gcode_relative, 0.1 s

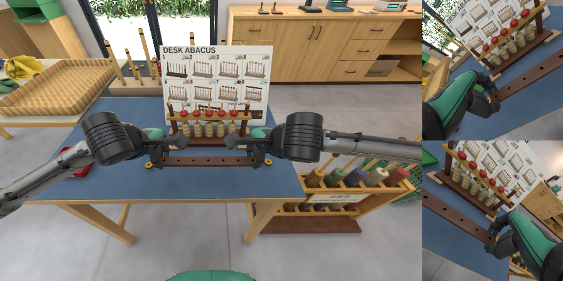R 432 -118 100, 0 0 -100, 100 2 0, 23, tips 15 26 124, 23 64 125, 6 64 125, -10 42 56, -22 41 52. L 429 139 101, 0 0 -100, -100 -1 0, 23, tips 15 -27 124, 24 -66 125, 6 -66 125, -10 -43 56, -22 -42 51. Base. Camera 159 0 474, 68 0 -74, 0 -100 0

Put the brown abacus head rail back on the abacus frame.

T1 G91 G1 X1.9 Y-0.3 Z22.9 A0.0 B0.0 C0.0 S8.7
T2 G91 G1 X1.9 Y-0.2 Z23.1 A0.0 B0.0 C0.0 S8.3
